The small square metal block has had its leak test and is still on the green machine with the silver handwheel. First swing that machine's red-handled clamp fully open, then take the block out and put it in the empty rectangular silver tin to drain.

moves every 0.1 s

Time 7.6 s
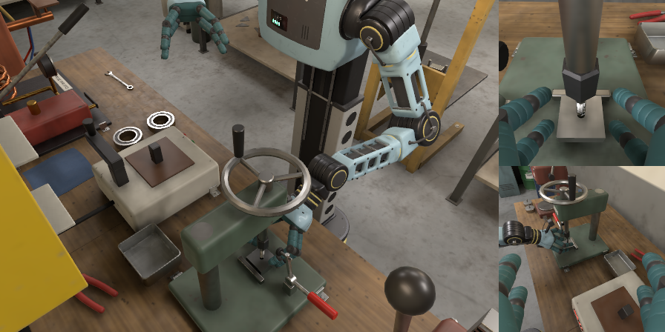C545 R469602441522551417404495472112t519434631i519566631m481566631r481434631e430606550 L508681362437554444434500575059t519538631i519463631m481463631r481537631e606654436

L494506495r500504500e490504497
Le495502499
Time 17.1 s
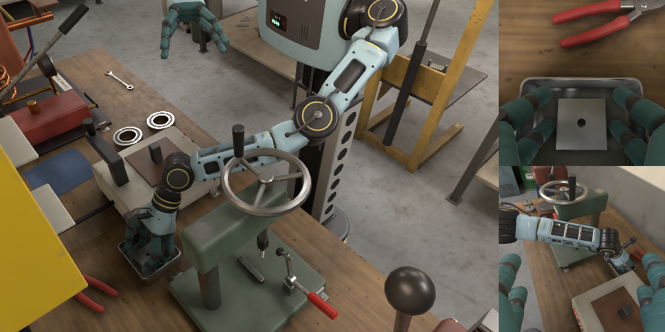C545 R469602441522551417404495472112t519434631i519566631m481566631r481434631e430606551 L440688364459583462432500574057t519537631i519463631m481464631r481537631e535627407

L502477501
L502468503
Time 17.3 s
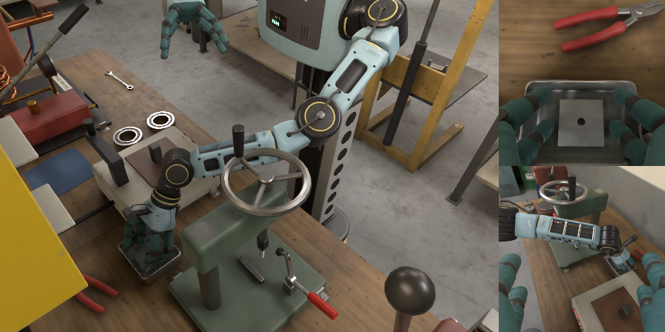C545 R469602441522551417404495472112t519434631i519566631m481566631r481434631e430606551 L440684364459583462432500574057t519537631i519463631m481463631r481537631e536626406

L503461508
L504457516
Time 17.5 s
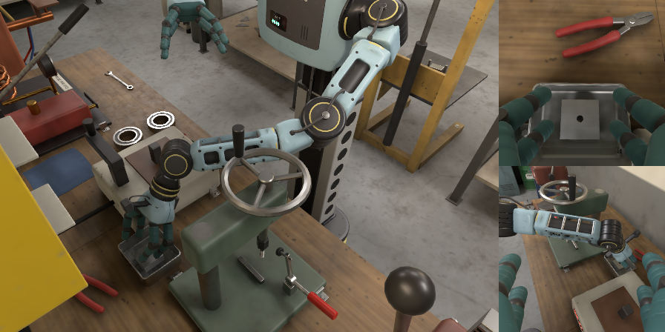C545 R469602441522551417404495472112t519434631i519566631m481566631r481434631e430606551 L440678366459583462432500574057t519537631i519463631m481463631r481537631e537625404

L505452524
L506449530
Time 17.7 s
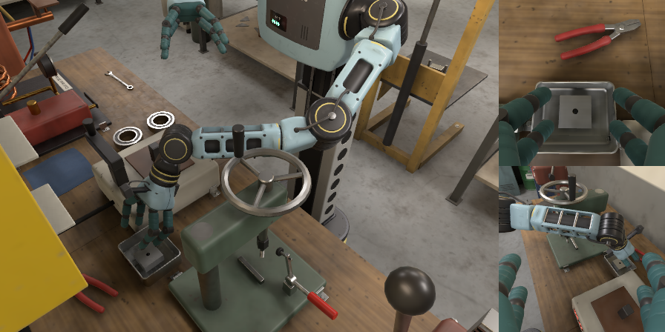C545 R469602441522551417404495472112t519434631i519566631m481566631r481434631e430606551 L441671369459583462432500574057t519537631i519463631m481463631r481537631e540624402

L506450532
L506455530
